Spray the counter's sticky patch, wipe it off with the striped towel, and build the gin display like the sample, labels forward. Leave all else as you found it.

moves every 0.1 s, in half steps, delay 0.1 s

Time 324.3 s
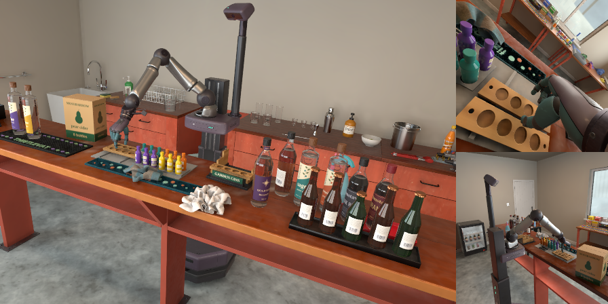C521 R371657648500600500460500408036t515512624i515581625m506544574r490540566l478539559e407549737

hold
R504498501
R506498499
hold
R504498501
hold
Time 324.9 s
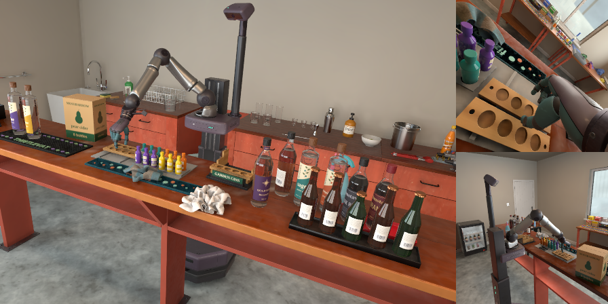C521 R372657648500600500460500408036t515512624i515581625m506544574r490540566l478539559e407549737

hold
R503498502496500502500
R504500501489500505500
R503510500485500507500
R503520500484500508500
R502526501
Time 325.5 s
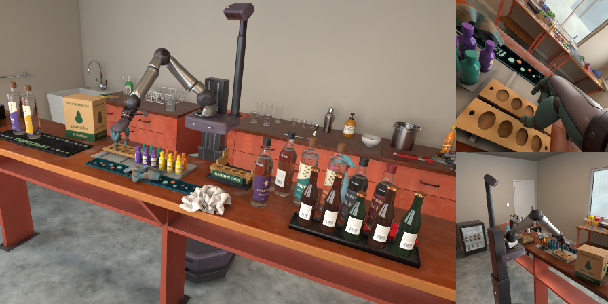C521 R372657647497600494460494409036t515512624i515581625m506544574r490540566l478539559e407549737

R503522500493500502500
R503516500
R503512502
R504506505
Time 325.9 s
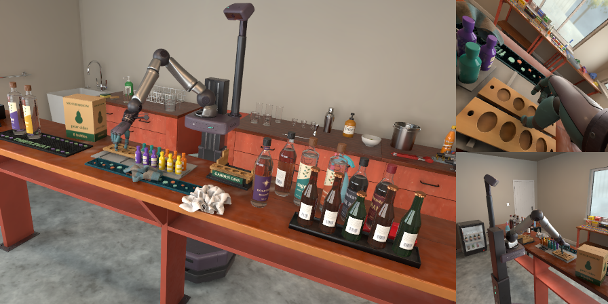C521 R372661647496599490460490409036t515512624i515581625m506544574r490540566l478539559e406550735

R506506509t500501500
R506504512
R507504515
R508504516
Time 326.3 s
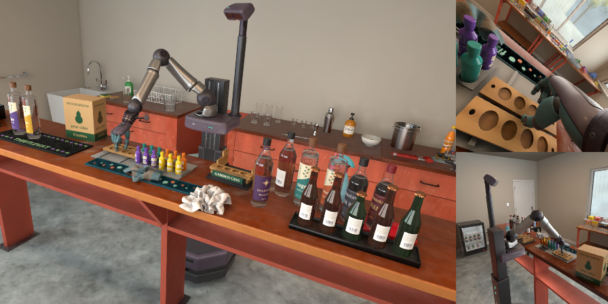C521 R372661648496599491460490409032t515515624i515581625m506544574r490540566l478539559e407549736

R508504516t500496500
Rt500494500
R506502509
R504498505503500500500t500493501
